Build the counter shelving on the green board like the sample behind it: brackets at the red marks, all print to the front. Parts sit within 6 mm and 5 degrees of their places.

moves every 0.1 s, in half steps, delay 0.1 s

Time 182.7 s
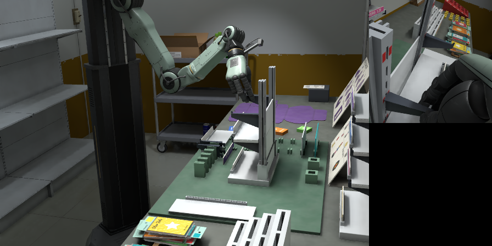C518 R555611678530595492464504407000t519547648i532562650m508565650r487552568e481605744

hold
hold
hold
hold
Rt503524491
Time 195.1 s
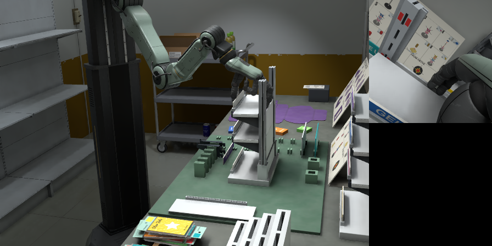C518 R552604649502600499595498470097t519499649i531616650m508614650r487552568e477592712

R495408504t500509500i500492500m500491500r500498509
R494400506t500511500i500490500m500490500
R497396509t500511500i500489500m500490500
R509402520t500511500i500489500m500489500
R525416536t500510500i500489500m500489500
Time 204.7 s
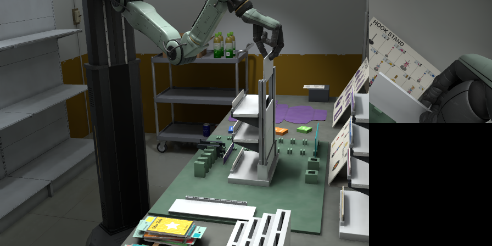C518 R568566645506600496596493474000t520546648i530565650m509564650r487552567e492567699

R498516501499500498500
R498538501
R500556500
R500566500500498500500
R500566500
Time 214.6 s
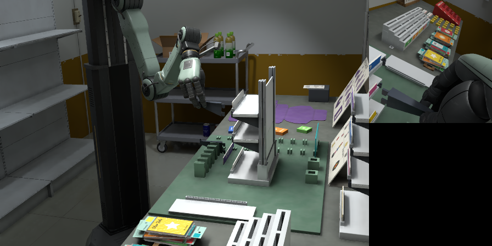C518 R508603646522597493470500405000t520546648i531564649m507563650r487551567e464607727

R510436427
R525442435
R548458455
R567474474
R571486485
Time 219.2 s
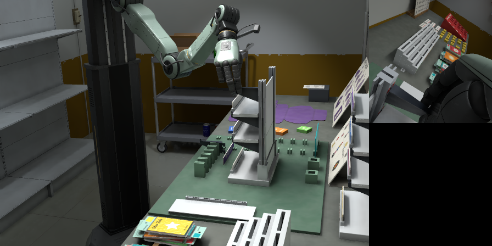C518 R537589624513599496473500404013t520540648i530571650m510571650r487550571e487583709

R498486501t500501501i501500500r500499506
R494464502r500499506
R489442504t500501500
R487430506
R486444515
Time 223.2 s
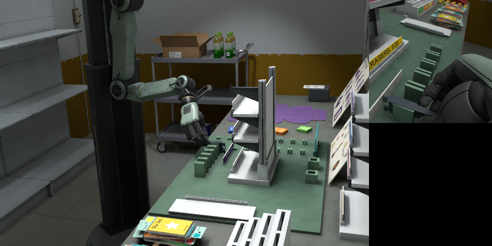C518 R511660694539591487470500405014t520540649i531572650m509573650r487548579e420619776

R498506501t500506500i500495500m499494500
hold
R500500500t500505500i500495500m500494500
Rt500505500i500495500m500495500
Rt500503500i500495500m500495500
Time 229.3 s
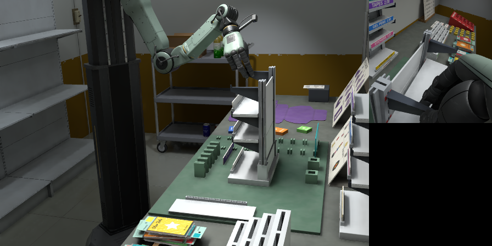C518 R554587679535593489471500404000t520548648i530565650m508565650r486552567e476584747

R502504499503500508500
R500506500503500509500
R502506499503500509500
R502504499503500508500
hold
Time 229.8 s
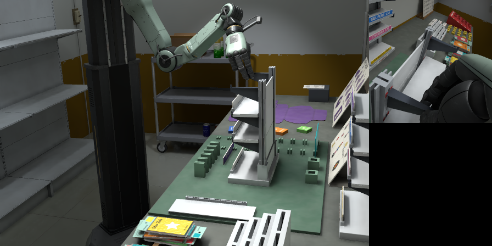C518 R555589679528596492471500404000t520548648i530565650m509565650r486552567e479582746

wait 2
R500502500
Rt501518493i499492497m499490495
Rt500506498i500497499m499497498
Rt500499500i500501500m500501500
hold
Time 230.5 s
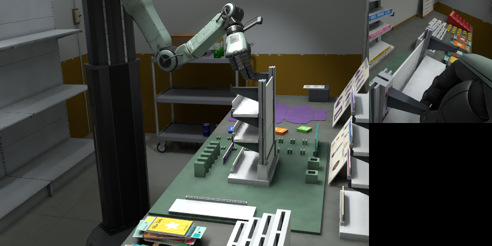C518 R555589679528596492471500404000t520547649i531565650m508565650r486552567e479582746

Ri499501500m500501500
Rt500500499
Rt500498500i500503500m500503500
Rt500493500i500507500m500507500r500498503
Rm500506500r501497507
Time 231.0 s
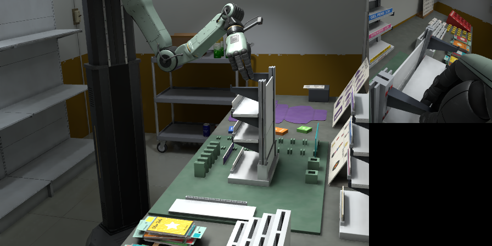C518 R555589679527596492471500404004t519545648i530568650m509568650r486552568e479582746

Rt500496500i500503500r501497508
Rr500499507
Rr500499505
R498496501
R496474501m500499499r500500502
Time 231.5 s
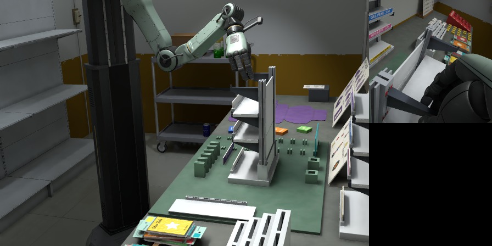C518 R555589679527596492471500404014t519540648i530573650m508573650r486548578e479582746

R492448503
R489428504
R482422504
R474448504
R466486505
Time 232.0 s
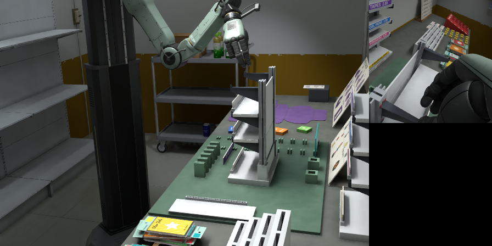C518 R551573680528596492471500404014t519540649i530573650m508572649r486549579e484579743

R459536503
R456576502502502499500
R458594501504512499500
R460594501508524497500
R463588502513536494500
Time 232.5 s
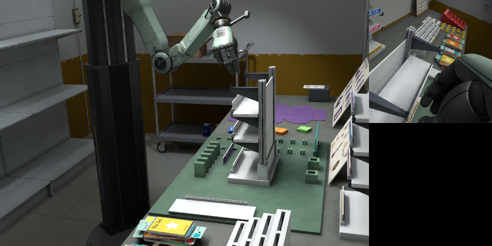C518 R539591681528596492462504408014t519540649i530573650m508572649r486549579e470587748

R465582501516546492500
R466580501516550492500
R466580501516550492500
R465578501516550492500
R465578501516550492500
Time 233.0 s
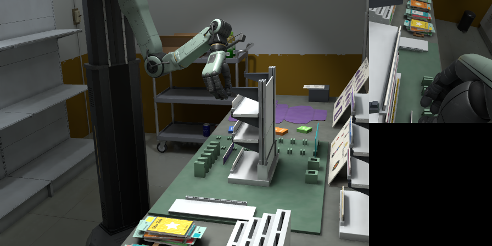C518 R530612681532594493429519432014t519540649i530573650m508572649r486549579e464589749

R465578503516550492500
R467578502518550492500
R470576504518550492500
R477572508516550492500
R496562520516550492500
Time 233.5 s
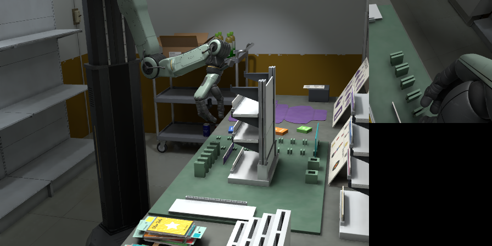C518 R521636682537593491408535483014t519540649i530573650m508572649r486549579e461590748

R518552534516550492500
R539542546516548492500
R552538554516544492500
R557534557511528494500
R554532554505512496500
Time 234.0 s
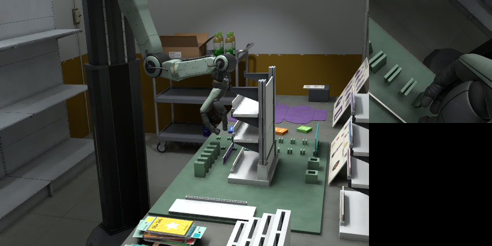C518 R530647694538592488412540524014t519540649i530573650m508572649r486549579e467587746

R542530539
R527526518
R506524494
R492522477
R491520480
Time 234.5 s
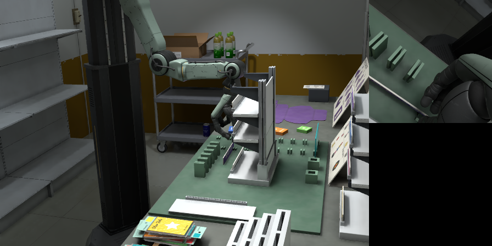C518 R538655699539591488413541527014t519540649i530573650m508572649r486549579e470586746

R497516492
R500508500
hold
hold
R499500498
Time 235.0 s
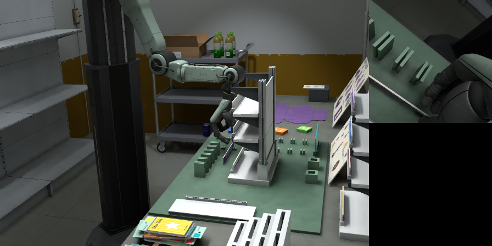C518 R537658697539591488413541527014t519540649i530573650m508572649r486549579e470586745

R499502498
R499514498
R500526500
R500530500
R500526500
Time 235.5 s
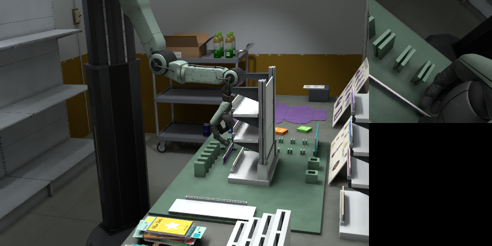C518 R537662697539591488413541527014t519540649i530573650m508572649r486549579e471585745

R498520501
R498514501t500501500i501498500m500499500
Rt500504500i501495500m500496500
R500502500t500504500i500495500
R500502500t500504500i500494500m500496500
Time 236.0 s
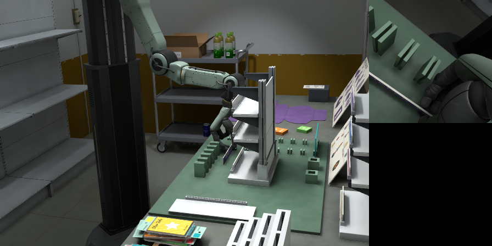C518 R537666697539591488413541527009t520542649i531569650m508570649r486549579e471585744

Rt500504500i500494500m500496500
Rt500504500i500499500m500496500
Rt500501500i499498499m499500500
Rt501506498i499496499m499498499r500500499
Rt501511496i499493498m499495497r500500496
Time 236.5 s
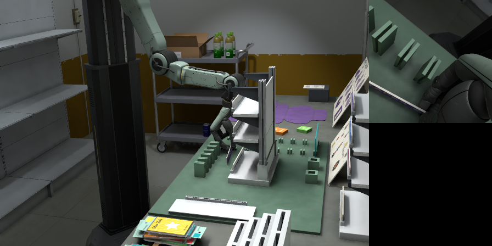C518 R537666697539591488413541527002t520545649i531565650m508567650r486549579e471585744

R500496500t501515494i498492497m500493496
R500474500t501513495r500500496
R502450499t502513495i498493497m499491496r500500497
R501438497t502512496r500500497
R495434491501498502500i499492497r500501497
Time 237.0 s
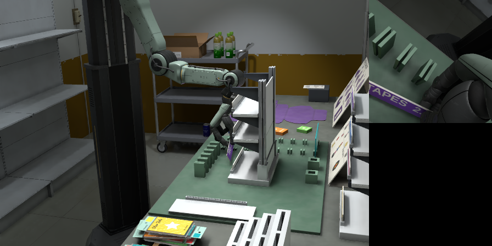C518 R537659697539591488413541527000t520548647i530564650m508566649r486549574e470586745

R480444466499492503500t501512496m500493497r500501497
R466458442497486503500
R456462426497476505500r500501497
R452458419496468506500
R451456415494468506500
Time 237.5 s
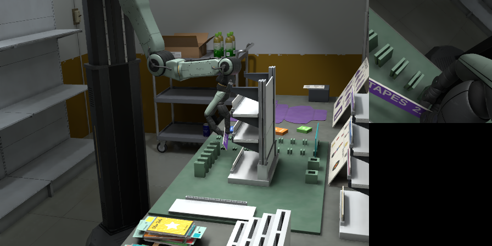C518 R529645684538592493409539513000t520548648i531564650m508566649r486550569e468586740

R451456415494468506500r500501499
R453454416494466508500
R455452416494466508500
R461448414494466508500
R466444416494466506500
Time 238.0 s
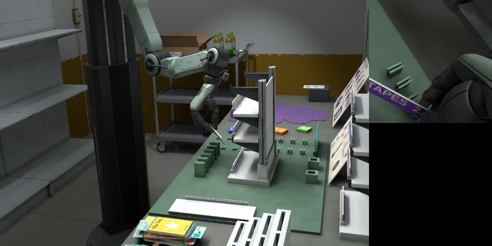C518 R514631658533594501408532478000t520548648i531564650m508566649r486551568e466583732

R470440417494466506500
R475436420494464508500
R482430420494464506500
R487428422494466506500
R492426425494468506500
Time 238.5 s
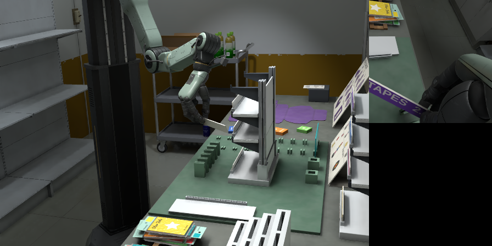C518 R507614638527596507418526450000t520548648i531564650m508566649r486551568e468576719

R495424428494468506500
R497424427494466506500
R499424427494466506500
R499422429494468506500
R498422429494468506500
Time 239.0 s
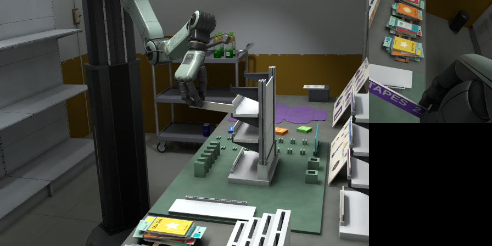C518 R506593618518598510437519425000t520548648i531564650m508566649r486551568e472564704

R498422429496466506500
R499422429495466504500
R498426431493470504500
R498432437493472504500
R499440446497480503500
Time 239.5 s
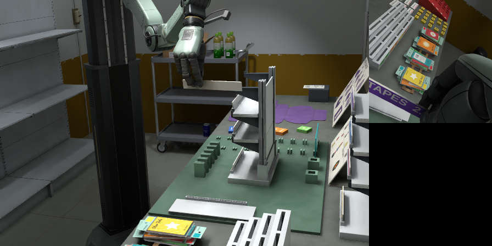C518 R505572598509599510462512408000t520548648i531564650m508566649r486551568e473548690

R499448454498488501500
R499460465498494501500
R499468471
R499476479
R500484487t500511497i497491497
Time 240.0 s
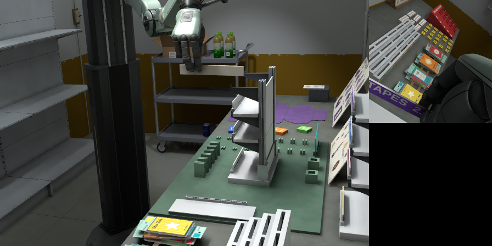C518 R504560586506599510470511405000t520548648i531564650m508566649r486551568e473535682

R500494494
R499498498
hold
hold
hold
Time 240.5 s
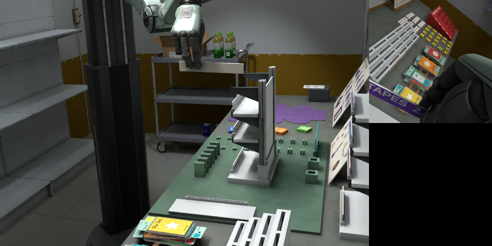C518 R504559586506599509470511405000t519547648i530563650m508565649r486551568e473534682

R500506500
R500512500e500516500
R501520502e500524500
R500524500e500528500
R500528500e500530500
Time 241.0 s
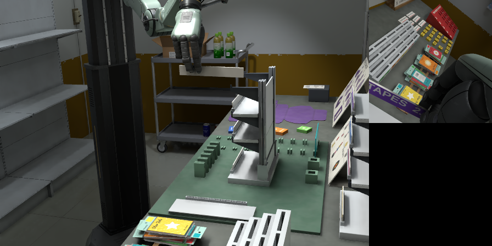C518 R504563586507599509470510405000t519547648i530563650m508565649r486551568e473538682

R500536500e500538500
R500542500e500542500
R500548500e499546503
R500552500e499548503
R500550500e499548503
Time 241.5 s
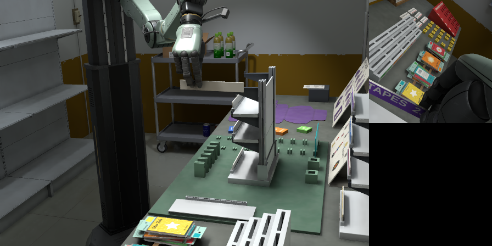C518 R504577586506599509470511405000t519547648i530563650m508565649r486551568e473550682

R500546500e499546503
R500544500e499544503
R501542502e500542500
R500540500e500542500
R500540500e500544500
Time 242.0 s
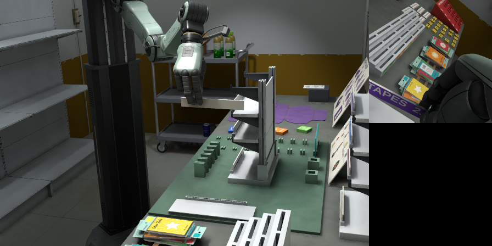C518 R504588586507599509470511405000t519547648i530563650m508565649r486551568e473563682

R500542500e500544500
R500542500e500544500
R500544500e500544500
R500544500e498546501
R500544500e498546501
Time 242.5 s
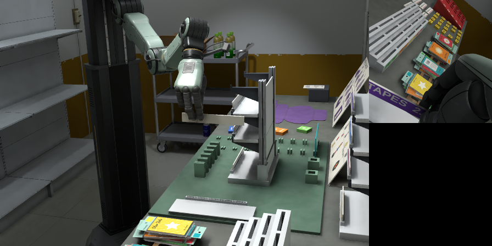C518 R504601586507599509470511405000t519547648i530563650m508565649r486551568e473575682

R500544500e498546501
R500542500e500544500
R500542500e500544500
R500544500e500546500
R501546502e499546503
